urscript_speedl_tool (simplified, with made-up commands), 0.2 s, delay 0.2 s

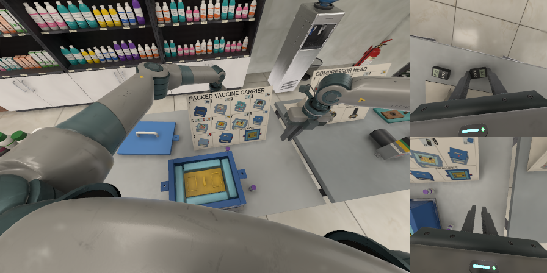R 360 516 318, 0 100 0, 100 1 -2, 18. L 55 671 621, 0 100 0, 86 0 50, 49. Base. Camera 692, 0 85 53, 100 0 0

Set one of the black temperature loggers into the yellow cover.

right: speedl(in_tool([0.000, 0.000, 0.000, 0.00, 0.00, 0.00]), a=5)
right: rq_move(219)
left: speedl(in_tool([-0.002, -0.002, -0.223, 0.00, 0.00, 0.00]), a=5)
left: rq_move(169)
set_base([0.000, 0.000, 0.00])
